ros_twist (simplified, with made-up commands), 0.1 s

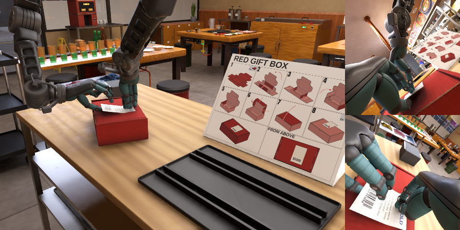R 105 -189 911, 0 -1 -100, 56 83 -1, 0, tips 13 45 122, 23 47 124, 4 48 124, -12 51 121. L 38 -162 928, 71 -24 -67, -59 32 -74, 29, tips 16 -22 124, 24 -66 125, 6 -66 125, -10 -41 63. Base. Camera -430 -1030 1262, 62 69 -37, 74 -67 -1

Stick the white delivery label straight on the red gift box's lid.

right_twist: {linear: {x: 0.000, y: 0.000, z: 0.000}, angular: {x: 0.00, y: 0.00, z: 0.00}}
right_gripper: {position: 0.000}
right_thumb: {thumb_x: -0.006, thumb_y: -0.037, thumb_z: 0.010}
right_index: {index_x: 0.003, index_y: 0.022, index_z: 0.010}
right_middle: {middle_x: -0.003, middle_y: 0.010, middle_z: 0.001}
right_ring: {ring_x: 0.000, ring_y: 0.000, ring_z: 0.000}
left_twist: {linear: {x: -0.046, y: 0.019, z: 0.004}, angular: {x: 0.00, y: 0.00, z: 0.00}}
left_gripper: {position: 0.032}
left_thumb: {thumb_x: 0.000, thumb_y: 0.000, thumb_z: 0.000}
left_index: {index_x: 0.000, index_y: 0.000, index_z: 0.000}
left_middle: {middle_x: 0.000, middle_y: 0.000, middle_z: 0.000}
left_ring: {ring_x: 0.000, ring_y: 0.004, ring_z: 0.011}
cmd_vel: {linear: {x: 0.000, y: 0.000}, angular: {z: 0.00}}
